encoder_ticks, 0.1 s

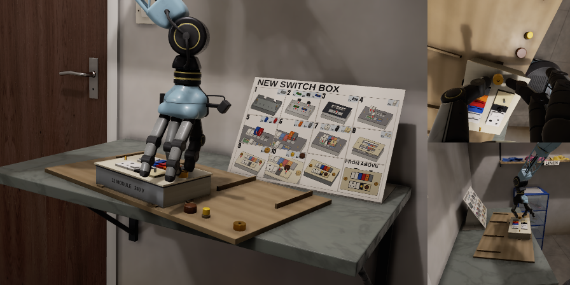R joints 9 47 -37 103 38 44 112, 589 -389 95, -3 0 -100, -100 -3 3, 30, tips 0 -28 176, 30 103 172, 0 25 178, -30 104 172. Torso joints 529. Camera -355 -970 374, 86 46 -20, 48 -88 4
2148,2583,1624,3225,2483,2552,3322,30,0,-28,176,30,103,172,0,25,178,-30,104,172,529

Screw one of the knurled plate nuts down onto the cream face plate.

2192,2558,1689,3228,2417,2523,3087,32,0,-29,176,30,118,163,0,26,178,-30,120,161,529
